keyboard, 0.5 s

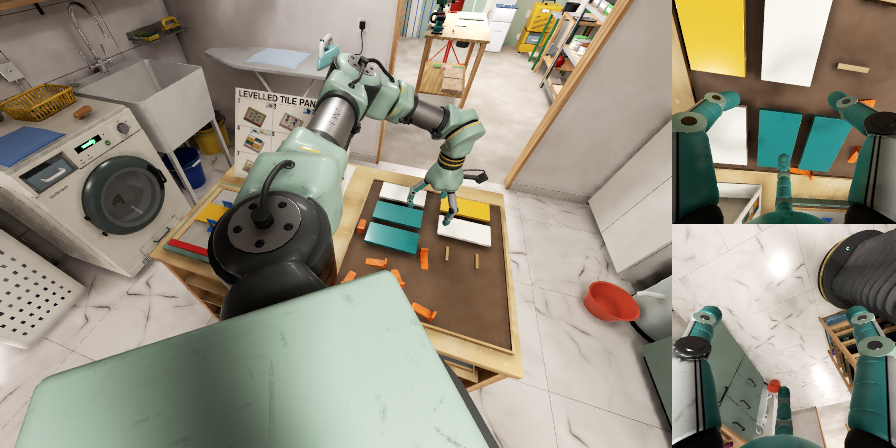R 458 375 -423, 0 100 0, -33 0 95, 142, tips 0 -82 147, 71 41 147, -71 41 147. L 281 551 531, 1 100 -2, 33 -2 -94, 109, tips 0 62 146, 54 -31 147, -54 -31 147. Base. Head 71 50. Camera 642, 0 76 64, 100 0 0

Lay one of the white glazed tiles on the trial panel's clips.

L> d98 f25 s21 i1 e30 j1
